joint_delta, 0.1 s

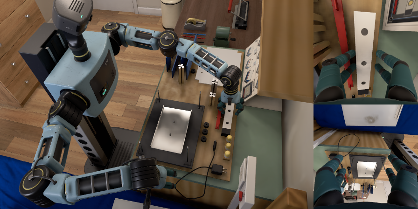R joints 120 75 -105 95 -63 98 19, 441 -348 1005, -3 32 -95, -100 -9 0, 100, tips 19 -58 131, 19 58 131, -19 58 131, -19 -58 131. L joints 92 1 -114 29 -71 73 26, 661 108 839, 14 0 -99, 99 0 14, 44, tips 19 30 131, 19 -30 131, -19 -30 131, -19 30 131. Torso joints 610. Base. Camera 588 -615 1793, -23 56 -79, 96 27 -9

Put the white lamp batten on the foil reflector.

R500500500500500500500501t500500500i500500500m500500500r500500500 L489488500475499498489499t500500499i500501500m500501500r500500500 B500500500
